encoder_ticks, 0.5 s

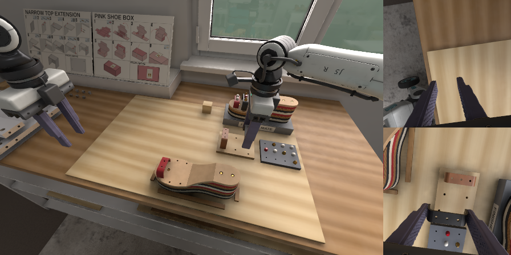R joints 97 20 -98 75 -82 86 -32, 537 -96 94, 0 0 -100, 100 -6 0, 76. L joints 121 78 -110 111 99 -97 -61, 387 399 151, 0 0 -100, 100 -6 0, 40. Torso joints 269. Base. Camera 150 15 481, 70 13 -70, 19 -98 0
3153,2275,936,2901,1114,3031,1680,76,3422,2935,792,3307,3177,944,1352,40,269,0,0,2048

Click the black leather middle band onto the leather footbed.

3184,2180,965,2977,1140,3052,1851,66,3422,2935,792,3307,3177,944,1352,40,269,0,0,2048
